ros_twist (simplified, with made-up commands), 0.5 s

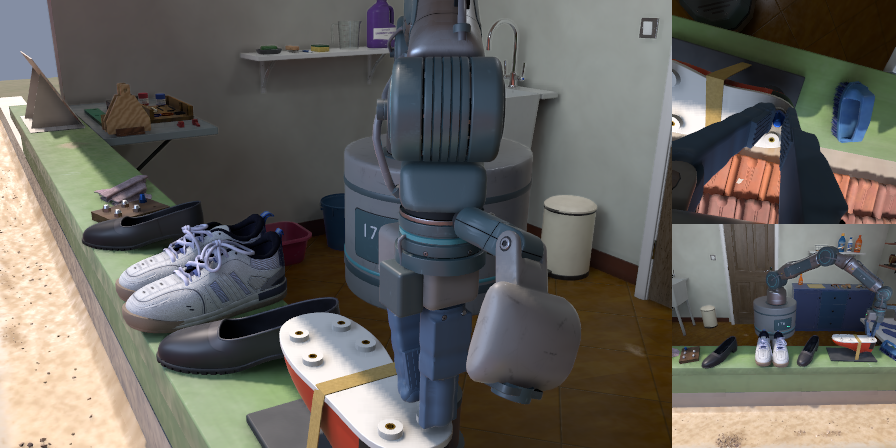R 636 366 143, -1 0 -100, 45 89 0, 13. Base. Camera 1060 598 470, -74 -59 -33, -62 79 -1

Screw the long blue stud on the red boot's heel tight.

twist: {linear: {x: 0.006, y: -0.006, z: 0.000}, angular: {x: -0.01, y: -0.02, z: -1.12}}
gripper: {position: 0.007}
cmd_vel: {linear: {x: 0.000, y: 0.000}, angular: {z: 0.000}}
